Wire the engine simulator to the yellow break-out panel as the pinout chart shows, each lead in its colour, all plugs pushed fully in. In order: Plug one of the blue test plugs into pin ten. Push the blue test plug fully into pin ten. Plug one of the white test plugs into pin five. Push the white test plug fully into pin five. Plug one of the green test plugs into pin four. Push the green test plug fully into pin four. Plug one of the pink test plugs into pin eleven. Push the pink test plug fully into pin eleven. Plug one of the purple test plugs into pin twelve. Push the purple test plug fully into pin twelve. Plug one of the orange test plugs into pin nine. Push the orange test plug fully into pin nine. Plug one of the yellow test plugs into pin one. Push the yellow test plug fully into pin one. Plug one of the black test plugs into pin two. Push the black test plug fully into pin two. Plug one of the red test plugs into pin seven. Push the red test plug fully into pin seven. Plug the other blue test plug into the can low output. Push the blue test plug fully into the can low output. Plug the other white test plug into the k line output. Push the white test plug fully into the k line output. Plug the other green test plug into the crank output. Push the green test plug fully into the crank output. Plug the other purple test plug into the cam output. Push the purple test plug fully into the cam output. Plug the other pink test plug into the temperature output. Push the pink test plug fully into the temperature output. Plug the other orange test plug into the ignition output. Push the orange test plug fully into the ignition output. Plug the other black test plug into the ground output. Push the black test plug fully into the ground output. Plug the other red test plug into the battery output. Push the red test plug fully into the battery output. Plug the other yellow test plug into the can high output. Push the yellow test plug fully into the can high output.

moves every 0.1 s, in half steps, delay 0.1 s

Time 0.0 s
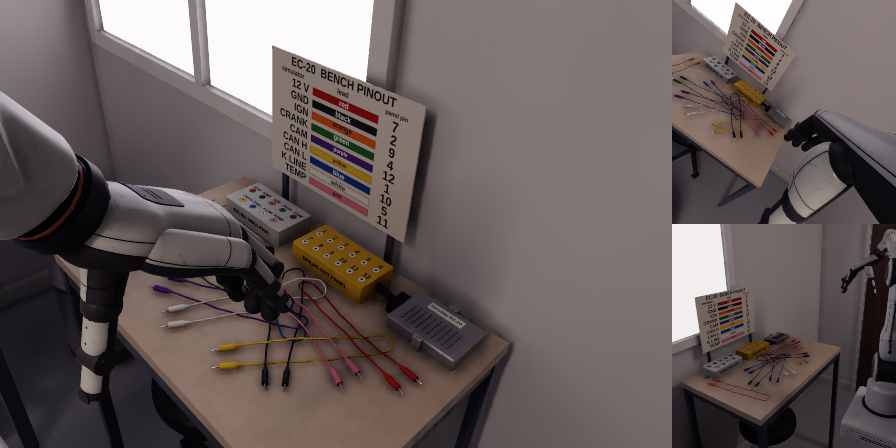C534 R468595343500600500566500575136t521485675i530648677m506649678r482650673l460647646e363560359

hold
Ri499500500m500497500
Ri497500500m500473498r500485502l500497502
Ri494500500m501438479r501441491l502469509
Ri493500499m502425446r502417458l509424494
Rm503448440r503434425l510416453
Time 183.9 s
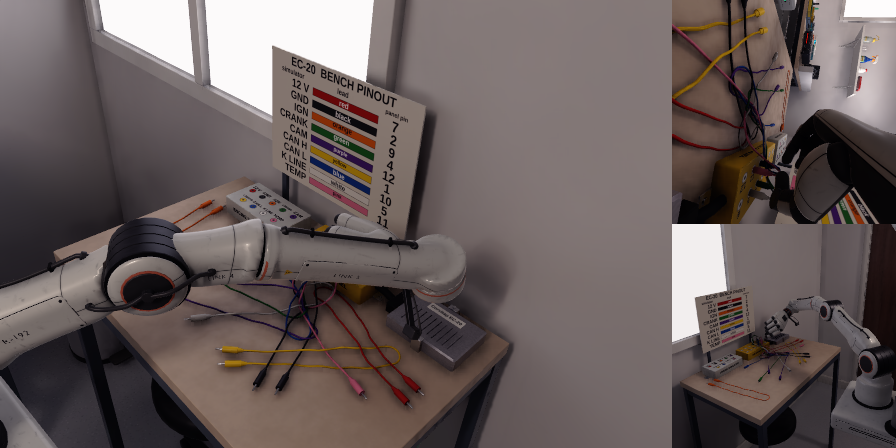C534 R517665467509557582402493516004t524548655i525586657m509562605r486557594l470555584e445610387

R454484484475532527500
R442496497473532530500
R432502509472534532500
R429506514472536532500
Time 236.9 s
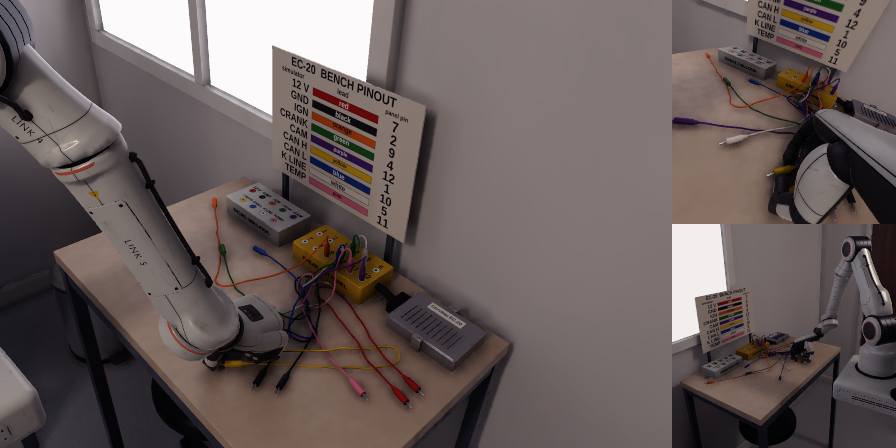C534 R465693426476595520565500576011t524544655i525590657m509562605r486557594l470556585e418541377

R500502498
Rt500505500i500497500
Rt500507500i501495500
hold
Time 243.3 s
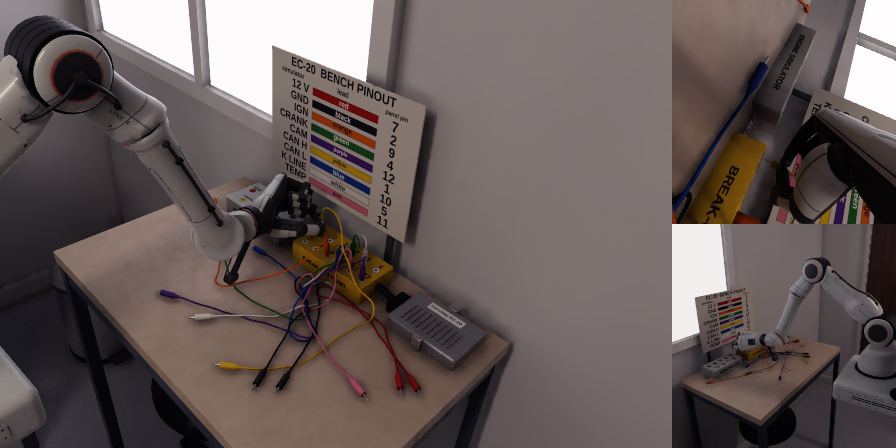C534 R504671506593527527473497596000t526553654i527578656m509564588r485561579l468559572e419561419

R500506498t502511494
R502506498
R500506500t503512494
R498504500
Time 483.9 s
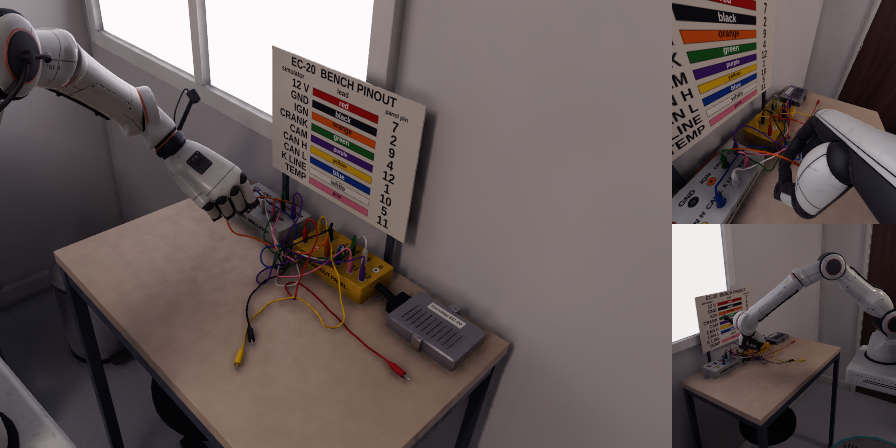C534 R458664503528589535578500437000t523560654i527574657m510564589r486561579l469559572e401555410

R497488493
R497488493
R497486493
R497486494
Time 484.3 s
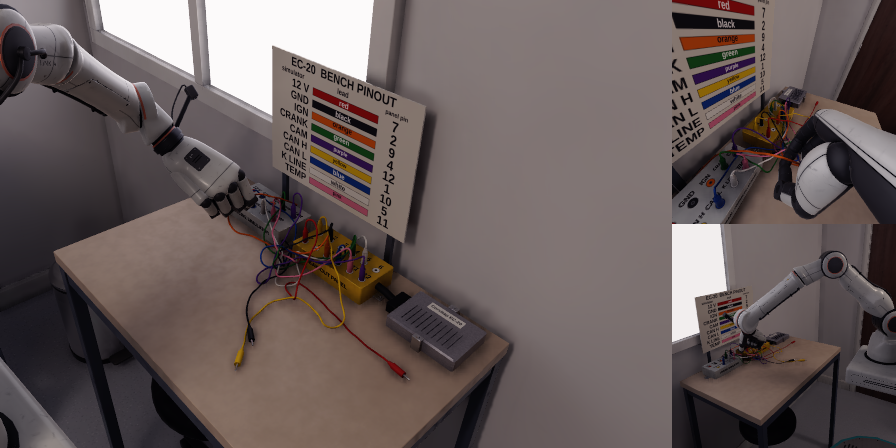C534 R458662502528589535578500437000t523560654i527574657m510564589r486561579l469559572e401553409

R497486494
R499488494
R499488494
R497488494
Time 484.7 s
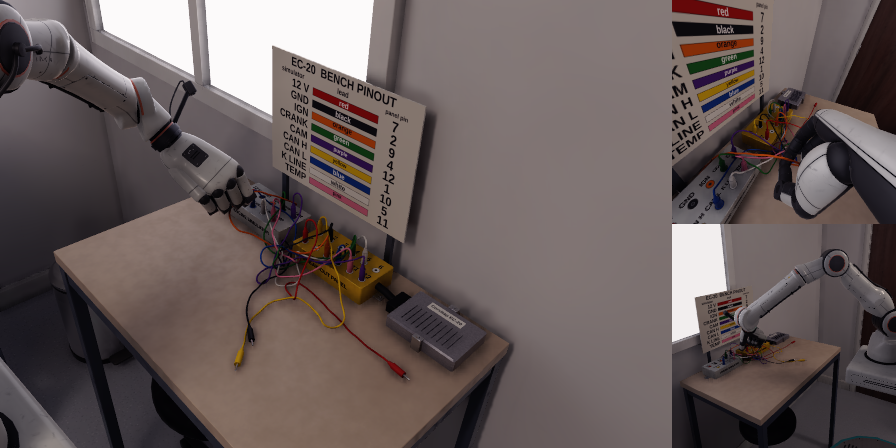C534 R457660501528589535578500437000t523560654i527574657m510564589r486561579l469559572e400552408

R495488493
R497488493
R497488493
R497488493
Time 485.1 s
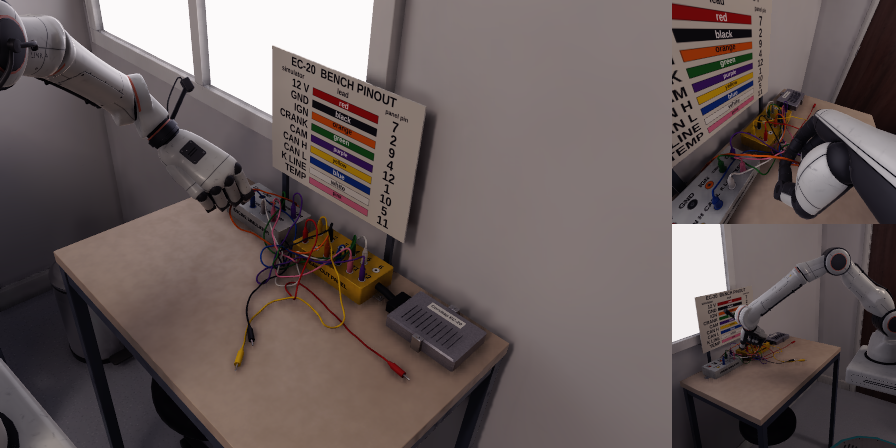C534 R457658501528589535578500437000t523560654i527574657m510564589r486561579l469559572e400551407

R497488493
R496488491
R494490491
R494490491
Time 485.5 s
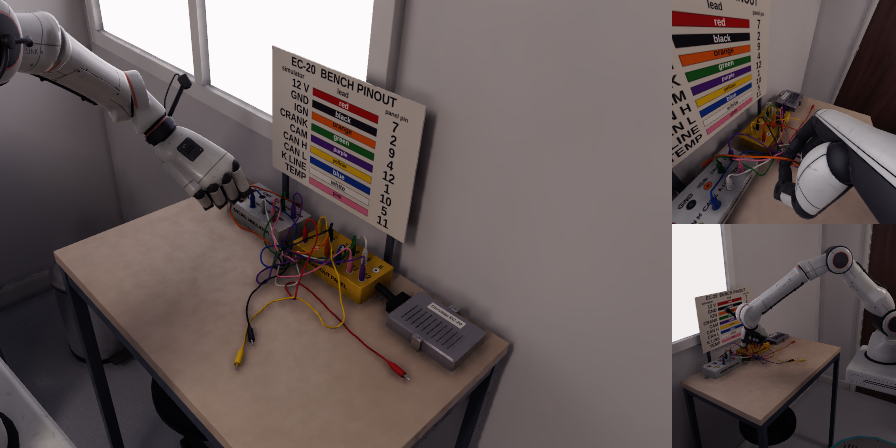C534 R455656499528589535578500437000t523560654i527574657m510564589r486561579l469559572e399549405

R494492489
R496492489
R496492489
R494492491
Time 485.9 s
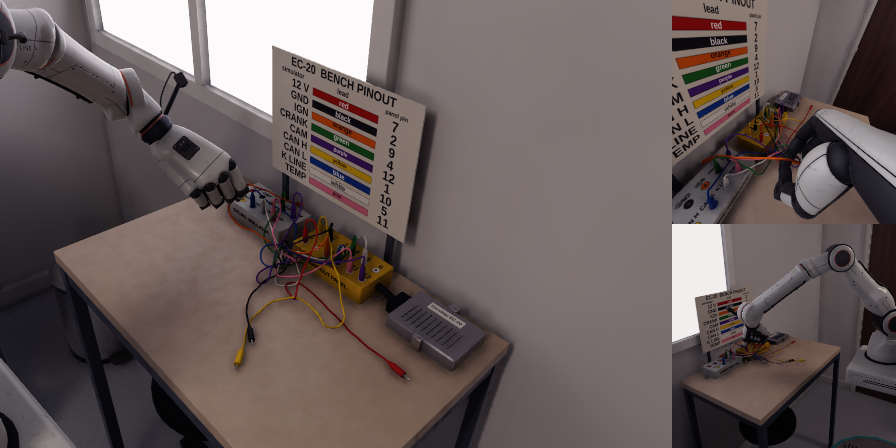C534 R454654497528589535578500437000t523560654i527574657m510564589r486561579l469559572e399547403

R494492491
R494492489
R494492489
R494492489
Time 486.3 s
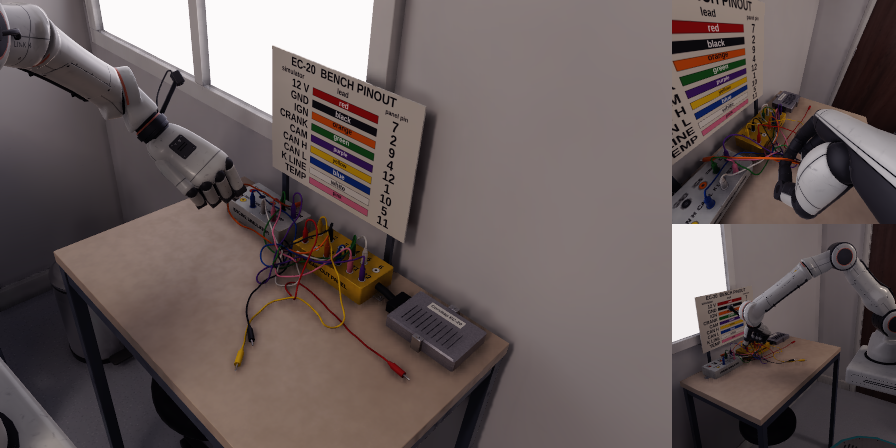C534 R453653496528589535578500437000t523560654i527574657m510564589r486561579l469559572e398546401

R494492489
R494492489
R492492489
R492492491
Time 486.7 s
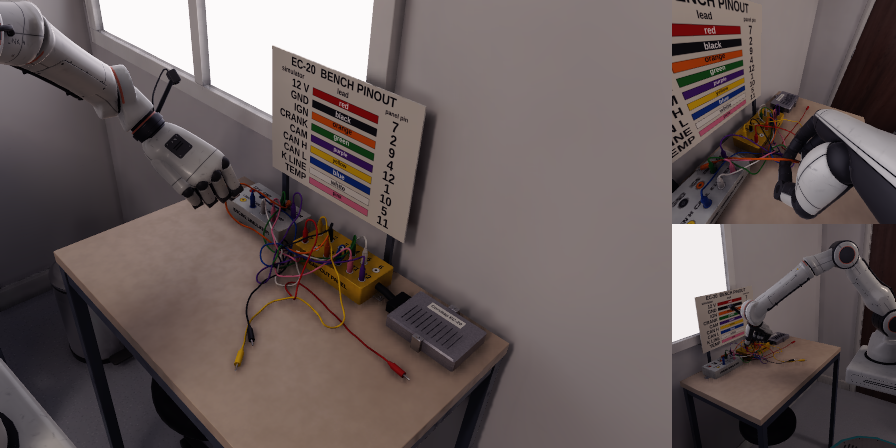C534 R452652494528589535578500437000t523560654i527574657m510564589r486561579l469559572e398545400

R494492491
R494492489
R494492489
R494492489
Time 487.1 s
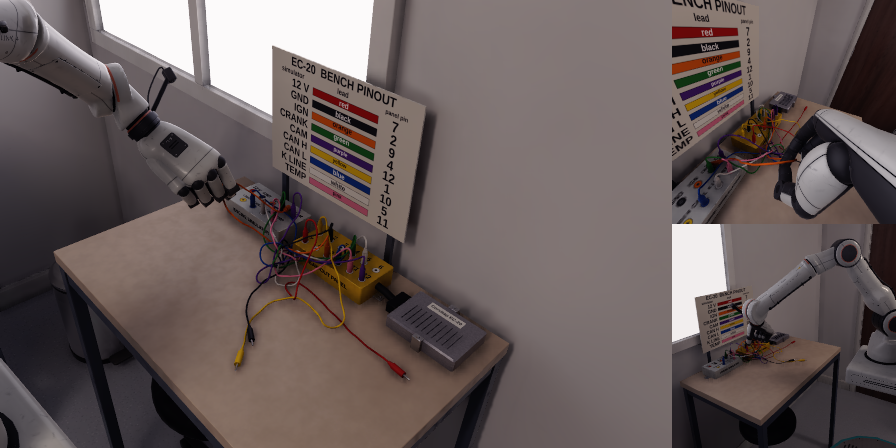C534 R450650492528589535578500437000t523560654i527574657m510564589r486561579l469559572e397543398

R494494489
R497494493
hold
hold
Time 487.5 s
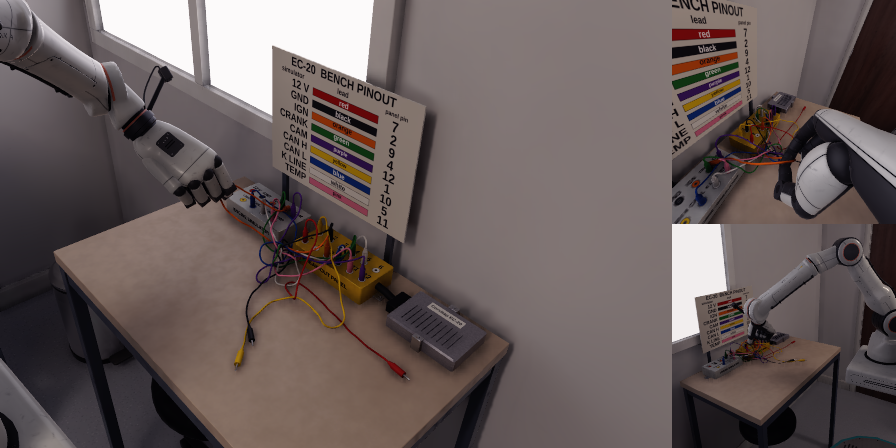C534 R449650491528589535578500437000t523560654i527574657m510564589r486561579l469559572e396542397

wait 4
R499496494
R496496491
R494494489502498500500
R492494489
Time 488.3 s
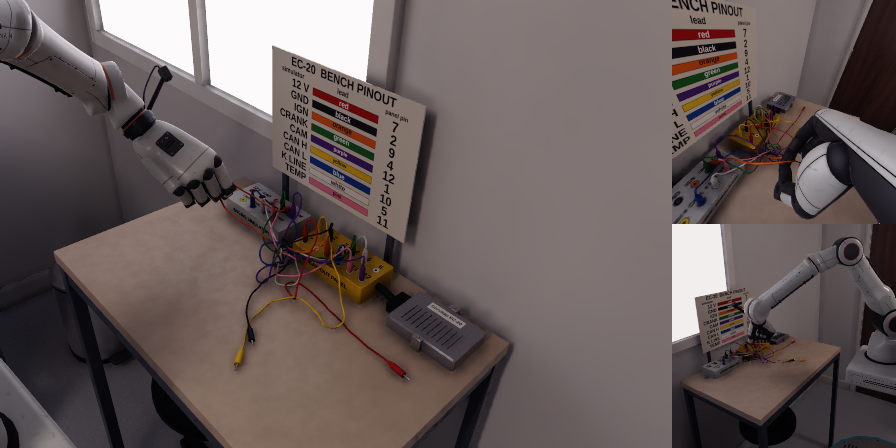C534 R449649491528589535578500437000t523560654i527574657m510564589r486561579l469559572e396541396

R492492489500498500500
R494494489
R494494489500498500500
R492494489
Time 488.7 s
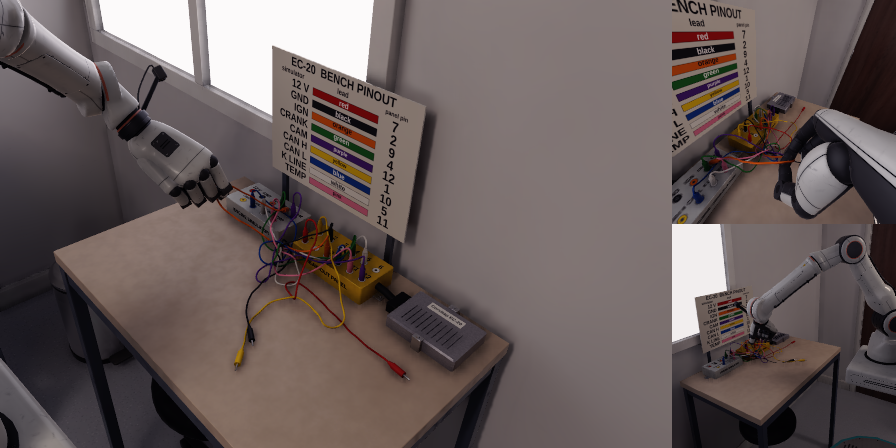C534 R447648489528589536579500439000t523560654i527574657m510564589r486561579l469559572e395540394

R492492489500498500500
R493494487
R494494489500498500500
R494494489
